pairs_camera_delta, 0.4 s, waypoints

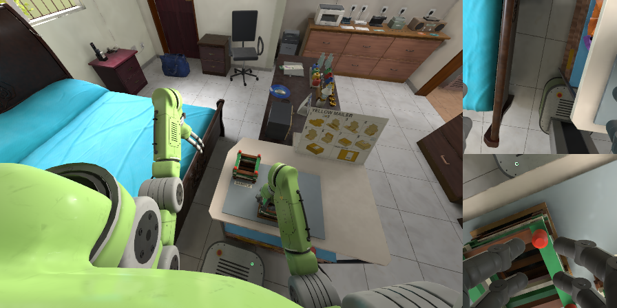R 165 219 698, 0 58 81, -82 -46 33, 25, tips 18 -21 147, 18 20 146, -18 20 147, -18 -20 146. L -213 -32 720, 0 58 81, 100 8 -5, 126, tips 18 74 147, 18 -74 147, -18 -74 147, -18 74 147. Base. Camera 850, 0 -58 -81

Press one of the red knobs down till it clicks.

R: position x=+1 y=-1 z=+2 grip=-13 thumb thumb_x=+0 thumb_y=+7 thumb_z=+0 index index_x=+0 index_y=-7 index_z=+0 middle middle_x=+0 middle_y=-7 middle_z=+0 ring ring_x=+0 ring_y=+5 ring_z=+1 | L: position x=+0 y=+0 z=+0 | base forward=+0 left=+0 turn_left=+0.0
